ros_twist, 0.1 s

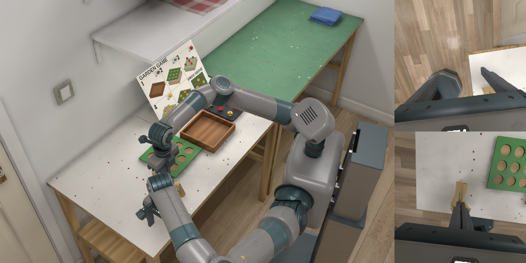R 559 190 147, 0 0 -100, -23 -97 0, 2. L 446 412 172, 0 0 -100, 97 -24 0, 128. Base. Camera 26 1073 1390, 29 -66 -69, -92 -39 -2

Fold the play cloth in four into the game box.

right_twist: {linear: {x: 0.066, y: -0.274, z: 0.091}, angular: {x: -0.06, y: 0.01, z: 0.07}}
right_gripper: {position: 0.000}
left_twist: {linear: {x: 0.000, y: 0.000, z: 0.000}, angular: {x: 0.00, y: 0.00, z: 0.00}}
left_gripper: {position: 0.128}
cmd_vel: {linear: {x: 0.000, y: 0.000}, angular: {z: 0.00}}
